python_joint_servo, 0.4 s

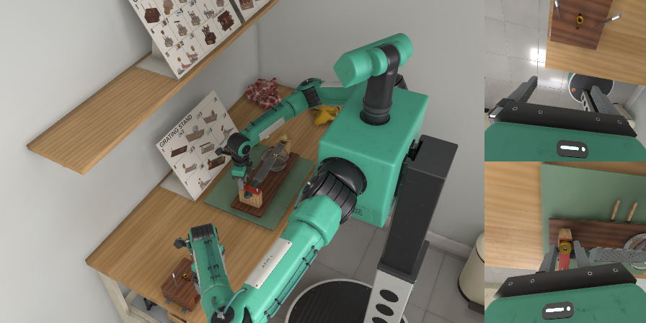R joints 60 23 -87 93 62 -83 54, 537 -48 132, 0 -1 -100, 29 -96 0, 35. L joints 31 82 -58 126 68 -74 46, 379 406 201, -1 0 -100, 1 -100 0, 110. Torso joints 841. Base. Camera -179 1010 1483, 40 -60 -69, -86 -51 -6
right.servo_j([1.054, 0.403, -1.517, 1.624, 1.083, -1.451, 0.943])
right.gripper.move(0.035)
left.servo_j([0.548, 1.429, -1.017, 2.208, 1.188, -1.284, 0.803])
left.gripper.move(0.110)
torso.move(0.841)
base.move(0.000, 0.000, 0.000)

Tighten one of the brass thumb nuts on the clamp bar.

right.servo_j([1.138, 0.406, -1.630, 1.624, 1.156, -1.368, 0.082])
